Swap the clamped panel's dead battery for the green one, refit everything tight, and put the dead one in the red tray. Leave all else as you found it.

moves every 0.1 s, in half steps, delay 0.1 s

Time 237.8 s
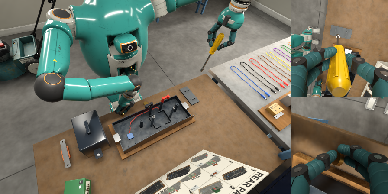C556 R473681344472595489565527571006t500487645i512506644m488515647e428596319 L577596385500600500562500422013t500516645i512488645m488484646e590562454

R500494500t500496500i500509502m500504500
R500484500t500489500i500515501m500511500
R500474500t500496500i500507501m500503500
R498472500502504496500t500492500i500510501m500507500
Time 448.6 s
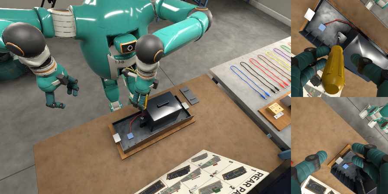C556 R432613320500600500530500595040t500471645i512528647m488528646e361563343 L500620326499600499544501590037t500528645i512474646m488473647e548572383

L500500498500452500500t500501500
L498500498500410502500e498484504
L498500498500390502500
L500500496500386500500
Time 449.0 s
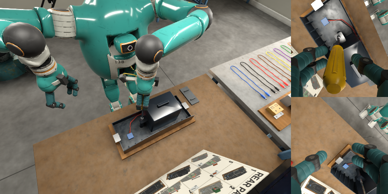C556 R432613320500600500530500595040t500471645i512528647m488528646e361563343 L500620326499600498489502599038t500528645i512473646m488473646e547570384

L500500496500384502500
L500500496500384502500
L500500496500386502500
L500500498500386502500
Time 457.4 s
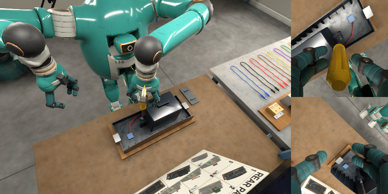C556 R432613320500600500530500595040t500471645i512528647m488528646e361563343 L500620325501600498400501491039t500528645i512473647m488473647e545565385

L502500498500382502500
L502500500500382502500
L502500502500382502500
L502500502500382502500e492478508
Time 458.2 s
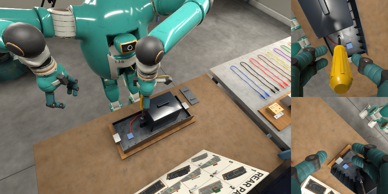C556 R432613320500600500530500595040t500471645i512528647m488528646e361563343 L501620325500600499519499402039t500528645i512473647m488473647e543558387

L498498502500382502500
L498500502500384502500
L498500502500384502500e484472508
L498500502500382502500
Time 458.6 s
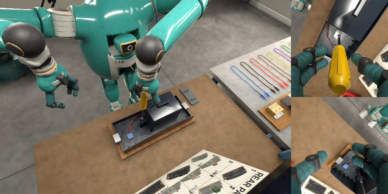C556 R432613320500600500530500595040t500471645i512528647m488528646e361563343 L501620326500600499593500462039t500528645i512473647m488473647e540552388

L498498500500390500500
L500498500500432500500
L500500500
hold
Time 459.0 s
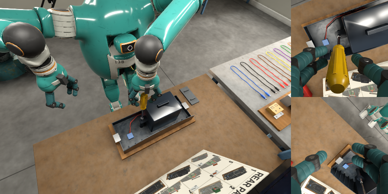C556 R432613320500600500530500595040t500471645i512528647m488528646e361563343 L500620326500600499599500514039t500528645i512473647m488473647e537549389

L500500500500500500500
hold
Lt500496500i500504500m500504500
Lt500492498i500507498m500507498
L500500502500502500500t500497500i500504500m500504500
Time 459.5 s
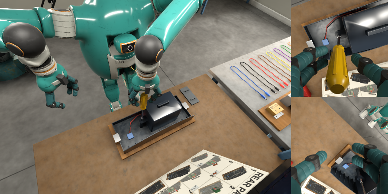C556 R432613320500600500530500595040t500471645i512528647m488528646e361563343 L500620326500600499599500514033t500525645i512475647m488476647e537549389

Lt500492500i500510500m500505500
Lt500497501i500504501
Lt500496501i500505500m500505500
Lt500496500i500504500m500505500
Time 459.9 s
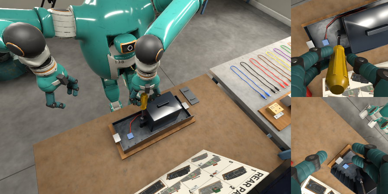C556 R432613320500600500530500595040t500471645i512528647m488528646e361563343 L500620326500600499599500514021t500520645i512482647m488480647e538549390

Lt500496500m500505500
Lt500489496i500509497m500508497
Lt500478489i500517492m500518492
L500500500500508500500t500474486i500519491m500522490
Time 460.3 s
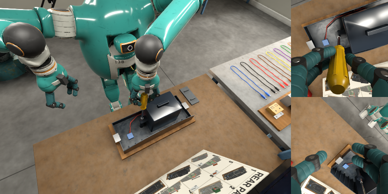C556 R432613320500600500530500595040t500471645i512528647m488528646e361563343 L500620326500600499599500513013t500516645i512489645m488482646e538549390

L500500500500550500500t500479489i500513494m500520492
L502500500500594498500t500483493i500509497m500517494
L502500498500612498500t500485494i500508497m500516494
L502500498500616498500t500483492i500510496m500518493
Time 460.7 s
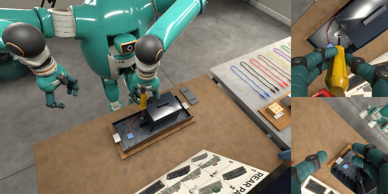C556 R432613320500600500530500595040t500471645i512528647m488528646e361563343 L500620326500600499590499457012t500515644i512489645m488483646e540553388

L500500498500616498500t500481491i500512495m500519492
L500500498500618498500
L500502498500618498500i500511495
L498502498500616498500i500510496
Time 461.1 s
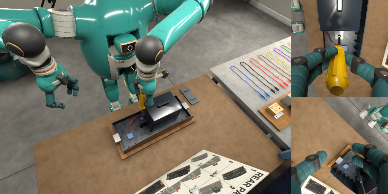C556 R432613320500600500530500595040t500471645i512528647m488528646e361563343 L501620326500600499523499403012t500515644i512490645m488483646e543558387

L498500498500616498500
L498500498500618498500t500482492m500518493e504514496
L498502498500618498500
L498502500500616498500
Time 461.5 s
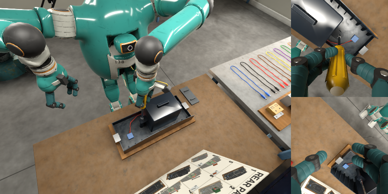C556 R432613320500600500530500595040t500471645i512528647m488528646e361563343 L500620325500600499440499420012t500515644i512489645m488483646e544562385

L496500502500618500500
L496500502500618500500
L498500500498618498500t500483492i500509497
L498502500498618498500
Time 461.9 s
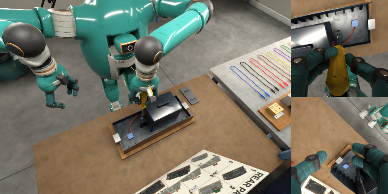C556 R432613320500600500530500595040t500471645i512528647m488528646e361563343 L500620325500600498400500497012t500515644i512489645m488483646e546566384

L498502502500616498500
L498500502500616498500
L500500502500618498500
L500502502500618500500t500483493m500517493e502508498
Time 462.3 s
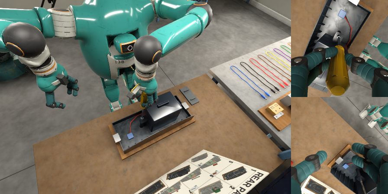C556 R432613320500600500530500595040t500471645i512528647m488528646e361563343 L500620326500600498434501575012t500515644i512489645m488483646e546570384

L500500502500618500500i500508497
L502500502500618498500t500484493
L500502502500618498500
L500500502500608498500
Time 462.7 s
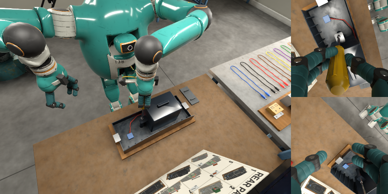C556 R432613320500600500530500595040t500471645i512528647m488528646e361563343 L500620326499600499517501599012t500515645i512489645m488483646e547572383

L502500502500568498500t500485494i500507497m500516494
L500500500500524500500
L500500500t500488495i500505498m500514495
Lt500491496i500503499m500512496
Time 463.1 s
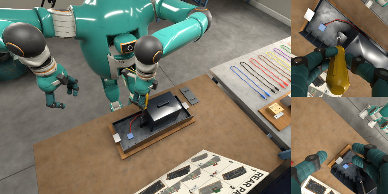C556 R432613320500600500530500595040t500471645i512528647m488528646e361563343 L500620326499600499546501589013t500516645i512489645m488483646e547573383

Lt500491497i500502499
L502500500
L504500498502500502500t500493497m500509497
Lt500497499i500501500m500503499
Lt500501500i500499500m500499500
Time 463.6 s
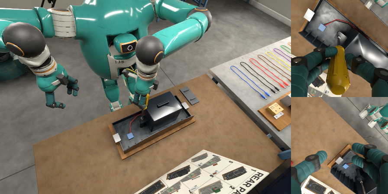C556 R432613320500600500530500595040t500471645i512528647m488528646e361563343 L500620326499600500545501589014t500516645i512489645m488483646e547573383

Lt500502500i500498500m500498500
Lt500503500i500497500m500497500
Lt500504500i500495500m500496500
Lt500510500i500487501m500491500
Li500488501m500493500
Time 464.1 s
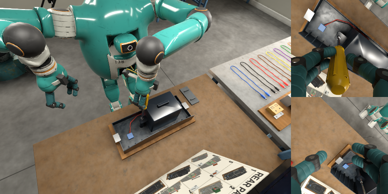C556 R432613320500600500530500595040t500471645i512528647m488528646e361563343 L500620326499600500545501589022t500520645i512485645m488478647e547573383

Li500490501
hold
L500500500500492500500
L500500500500452500500
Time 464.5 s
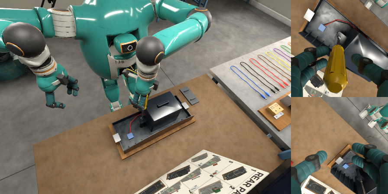C556 R432613320500600500530500595040t500471645i512528647m488528646e361563343 L500620326499600500545501589038t500528645i512474647m488472647e547573383

L500500498500410500500i500499500
L498500498500390502500
L498500498500384502500
L500500498500382502500
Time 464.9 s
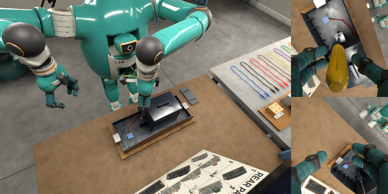C556 R432613320500600500530500595040t500471645i512528647m488528646e361563343 L500620326498600499480501598039t500528645i512473647m488472647e547571384

L500500496500384502500e496480504
L502500498502384502500
L502498498502384500500
L500500498500384500500
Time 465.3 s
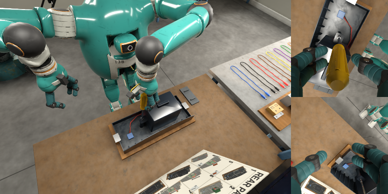C556 R432613320500600500530500595040t500471645i512528647m488528646e361563343 L500620325499600498411500546039t500528645i512473647m488472647e546567384

L500500498500384502500
L502500500500384502500
L502500500500384502500
L502500500500384502500
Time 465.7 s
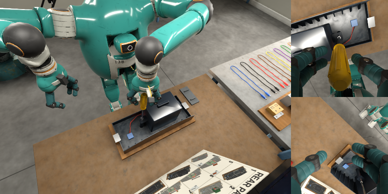C556 R432613320500600500530500595040t500471645i512528647m488528646e361563343 L500620325500600498408499462039t500528645i512473647m488472647e545564385

L502500502502384502500e492478504
L502498500500384502500
L502500500500384502500
L500500502500384502500
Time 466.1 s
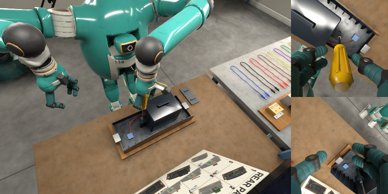C556 R432613320500600500530500595040t500471645i512528647m488528646e361563343 L501620325500600498470498405039t500528645i512473647m488472647e544560386

L500500502500384502500
L500498502500384502500
L500500502500384502500
L500500502500384502500e484474508
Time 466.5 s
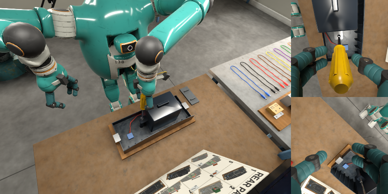C556 R432613320500600500530500595040t500471645i512528647m488528646e361563343 L501620325500600499554499416039t500528645i512473647m488472647e542556387

L498500502500384502500
L498498502500384502500
L498502502502392502500
L500500500500434502500
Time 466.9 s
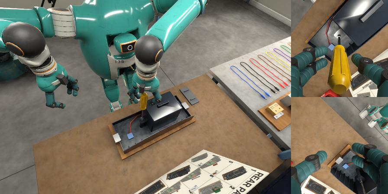C556 R432613320500600500530500595040t500471645i512528647m488528646e361563343 L500620326500600499599500488039t500528645i512473647m488472647e539551389

L500500500500476500500
L500500500500496500500
hold
Lt500496500i500504500m500504500
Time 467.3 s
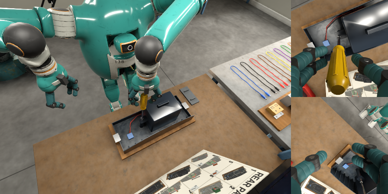C556 R432613320500600500530500595040t500471645i512528647m488528646e361563343 L500620326500600499600500508039t500528645i512473647m488472647e538550389

Lt500489500i500512500m500512500
Lt500489500i500512500m500512500
Lt500496499i500503499m500503499
Lt500484494i500513496m500513496
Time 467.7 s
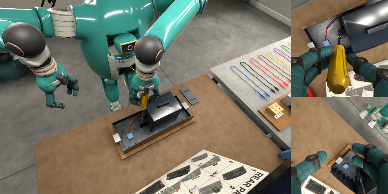C556 R432613320500600500530500595040t500471645i512528647m488528646e361563343 L500620326500600499600500508020t500519645i512483647m488482647e538550389

Lt500471485i500522490m500523490
L500500500500508500500t500464478i500529486m500531485
L500500500500548500500t500467479i500524488m500532484
L502500500500590498500t500472484i500520491m500529487
